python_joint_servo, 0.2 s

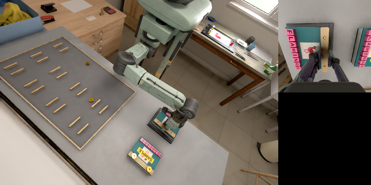R joints -1 108 -88 93 109 -91 7, 568 405 849, -1 0 -100, 100 -4 -1, 21. Torso joints 548. Base. Camera 990 278 1554, -58 -14 -80, -56 79 26
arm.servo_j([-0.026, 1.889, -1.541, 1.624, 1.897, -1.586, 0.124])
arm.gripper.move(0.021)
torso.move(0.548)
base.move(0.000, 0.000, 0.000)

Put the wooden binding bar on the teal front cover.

arm.servo_j([-0.025, 1.881, -1.547, 1.628, 1.888, -1.580, 0.126])
arm.gripper.move(0.000)
